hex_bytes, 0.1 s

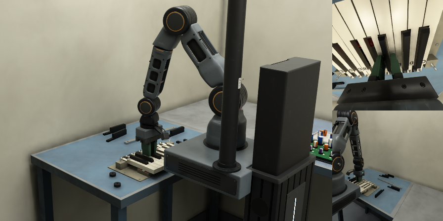R -53 684 1637, 0 100 1, -67 1 -74, 16. Base. Camera 735, 1 30 95, 100 -2 0

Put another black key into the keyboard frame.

7F68027E07FE8017F0D40800800800
